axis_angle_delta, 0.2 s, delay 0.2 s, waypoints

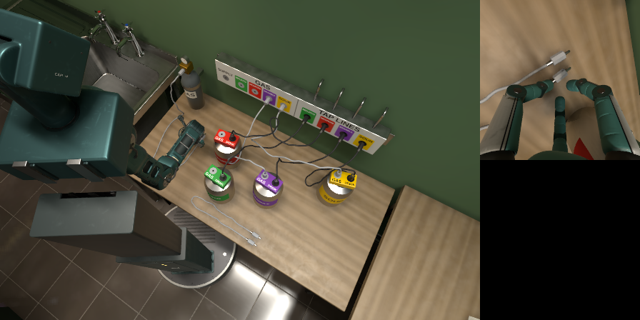R 421 -113 55, 34 -23 -91, -10 -97 20, 26, tips 0 -21 153, 18 11 152, -18 11 153. Base. Camera -261 -323 1293, 41 1 -91, -3 -100 -2

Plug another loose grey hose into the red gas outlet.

position: 1.4 -0.1 -3.7; rotation: 0.01 0.00 1.00 1.7; gripper: 2.6; thumb: 0.0 0.0 0.0; index: 0.0 0.0 0.0; middle: 0.0 0.0 0.0
base: 0.0 0.0 0.0
